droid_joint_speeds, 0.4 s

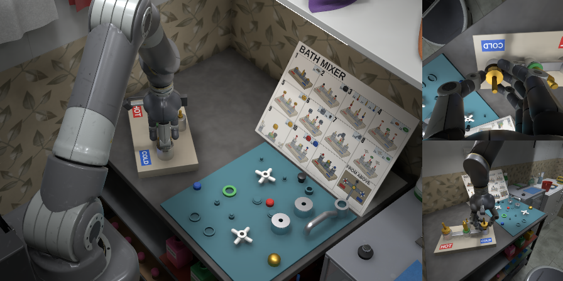R joints -28 43 8 101 -20 42 -25, 517 310 98, -1 0 -100, 58 82 0, 33, tips 0 -25 175, 30 18 176, 0 31 178, -30 17 176. Torso joints 878. Base. Camera -219 -719 1343, 47 53 -71, 75 -66 0

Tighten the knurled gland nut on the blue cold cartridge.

[-0.39, 0.00, -0.49, -0.02, 0.58, 0.01, 1.69, 0.88, 0.000, 0.000, 0.000, 0.000, 0.000, 0.000, 0.000, 0.000, 0.000, 0.000, 0.000, 0.000, 0.000, 0.000, 0.000, 0.000]
